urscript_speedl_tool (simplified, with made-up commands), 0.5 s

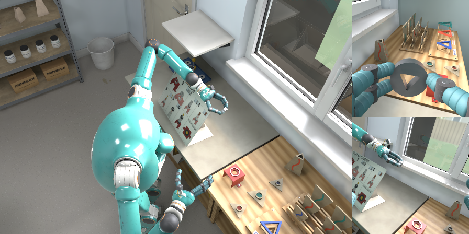R 89 1220 667, 44 7 89, 87 -29 -40, 126, tips 0 -75 146, 12 74 147, -12 74 147. L 263 1336 1138, 69 33 -64, -69 4 -72, 36, tips 0 26 145, 12 -26 146, -12 -27 146. Base. Camera 1665, 1 78 63, 100 -1 0

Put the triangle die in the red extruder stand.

right: speedl(in_tool([0.000, 0.000, 0.000, 0.00, 0.00, 0.00]), a=5)
right: rq_move(0)
right: set_thumb([0.000, 0.000, 0.000])
right: set_index([0.000, 0.000, 0.000])
right: set_middle([0.000, 0.000, 0.000])
left: speedl(in_tool([-0.012, 0.019, 0.024, -0.01, -0.08, 0.09]), a=5)
left: rq_move(213)
left: set_thumb([0.000, 0.000, 0.000])
left: set_index([0.000, 0.000, 0.000])
left: set_middle([0.000, 0.000, 0.000])
set_base([0.000, 0.000, 0.000])
